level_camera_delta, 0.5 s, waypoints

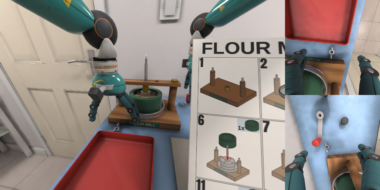R 206 154 385, 2 100 0, -20 0 -98, 126, tips 0 -74 146, 12 73 146, -12 74 147. L -90 193 247, 1 100 0, -99 1 10, 126, tips 0 75 146, 12 -73 147, -12 -74 147. Base. Head -14 24. Camera 1065, 0 41 91, 100 0 0

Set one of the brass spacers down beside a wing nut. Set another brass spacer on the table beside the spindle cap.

R492453495500498500464t500519500i500476500m500477500 L500468510500516500465t500482500i500523500m500524500 B500500500
